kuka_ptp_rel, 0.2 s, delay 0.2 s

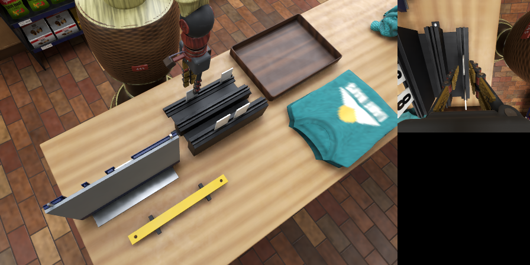R joints -27 0 43 116 -1 21 -83, 367 170 897, 0 0 -100, -94 -35 0, 28. Torso joints 254. Camera 830 49 1627, -37 13 -92, 21 98 6

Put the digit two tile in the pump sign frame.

PTP_REL {A1 -0.12, A2 0.48, A3 0.34, A4 -0.29, A5 -0.04, A6 -0.55, A7 0.15}
